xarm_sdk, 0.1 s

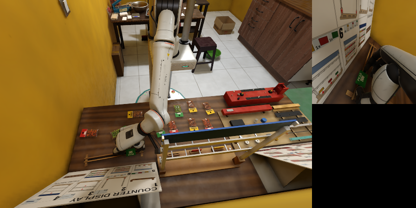R 682 -293 19, 0 -3 -100, 6 -100 3, 36, tips 21 26 164, 21 106 166, 9 61 106, -14 57 94, -30 55 84. Base. Camera 940 -200 743, -60 9 -79, 13 99 1
arm.set_servo_cartesian([682.0, -293.3, 18.7, 178.5, -0.1, 3.3])
arm.set_gripper_position(225)
arm.move_thumb(21.4, 26.3, 164.4)
arm.move_index(21.3, 106.0, 166.3)
arm.move_middle(9.2, 61.5, 105.6)
arm.move_ring(-13.7, 56.9, 93.5)
arm.move_little(-30.3, 55.1, 84.3)
base.move(0.0, 0.0, 0.0)

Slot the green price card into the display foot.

arm.set_servo_cartesian([681.9, -293.1, 14.5, 178.3, -0.1, 3.3])
arm.set_gripper_position(182)
arm.move_thumb(23.4, 31.6, 155.1)
arm.move_index(23.4, 101.7, 156.8)
arm.move_middle(9.2, 61.5, 105.7)
arm.move_ring(-13.7, 57.3, 93.5)
arm.move_little(-30.0, 55.2, 84.4)
base.move(0.0, -0.1, 0.0)
